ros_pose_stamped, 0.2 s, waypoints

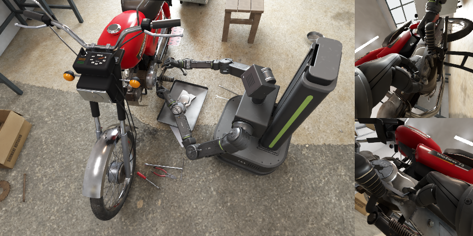R 738 -193 304, 76 60 -24, 19 15 97, 0, tips 13 36 102, 14 46 104, 6 38 53, -9 36 47, -18 35 43. L 668 6 289, 95 -4 -31, -18 74 -64, 33, tips 13 -17 105, 20 -62 106, 5 -62 105, -8 -34 56, -18 -33 50. Base. Camera 94 715 1551, 26 -40 -88, -90 -42 -7
right_pose: {position: {x: 0.7380, y: -0.1925, z: 0.3039}, orientation: {x: 0.343, y: 0.709, z: 0.554, w: 0.270}}
right_gripper: {position: 0.0000}
right_thumb: {thumb_x: 0.0129, thumb_y: 0.0363, thumb_z: 0.1020}
right_index: {index_x: 0.0139, index_y: 0.0459, index_z: 0.1045}
right_middle: {middle_x: 0.0056, middle_y: 0.0379, middle_z: 0.0529}
right_ring: {ring_x: -0.0087, ring_y: 0.0362, ring_z: 0.0471}
right_little: {little_x: -0.0183, little_y: 0.0349, little_z: 0.0430}
left_pose: {position: {x: 0.6683, y: 0.0064, z: 0.2887}, orientation: {x: -0.278, y: 0.760, z: -0.225, w: 0.542}}
left_gripper: {position: 0.0325}
left_thumb: {thumb_x: 0.0127, thumb_y: -0.0167, thumb_z: 0.1049}
left_index: {index_x: 0.0201, index_y: -0.0618, index_z: 0.1056}
left_middle: {middle_x: 0.0054, middle_y: -0.0619, middle_z: 0.1053}
left_ring: {ring_x: -0.0083, ring_y: -0.0340, ring_z: 0.0556}
left_little: {little_x: -0.0177, little_y: -0.0330, little_z: 0.0502}
base: {forward: 0.0000, left: 0.0000, turn_left: 0.000}

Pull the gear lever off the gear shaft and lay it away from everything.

right_pose: {position: {x: 0.7379, y: -0.1927, z: 0.3037}, orientation: {x: 0.342, y: 0.710, z: 0.553, w: 0.269}}
right_thumb: {thumb_x: 0.0151, thumb_y: 0.0676, thumb_z: 0.0808}
right_index: {index_x: 0.0266, index_y: -0.0023, index_z: 0.0536}
right_middle: {middle_x: 0.0056, middle_y: 0.0379, middle_z: 0.0527}
right_ring: {ring_x: -0.0090, ring_y: 0.0356, ring_z: 0.0465}
right_little: {little_x: -0.0180, little_y: 0.0349, little_z: 0.0430}
left_pose: {position: {x: 0.6724, y: 0.0101, z: 0.2921}, orientation: {x: -0.347, y: 0.749, z: -0.268, w: 0.496}}
left_thumb: {thumb_x: 0.0128, thumb_y: -0.0168, thumb_z: 0.1049}
left_index: {index_x: 0.0201, index_y: -0.0619, index_z: 0.1050}
left_middle: {middle_x: 0.0050, middle_y: -0.0615, middle_z: 0.1052}
left_ring: {ring_x: -0.0083, ring_y: -0.0338, ring_z: 0.0551}
left_little: {little_x: -0.0182, little_y: -0.0331, little_z: 0.0495}
base: {forward: 0.0001, left: 0.0000, turn_left: 0.000}
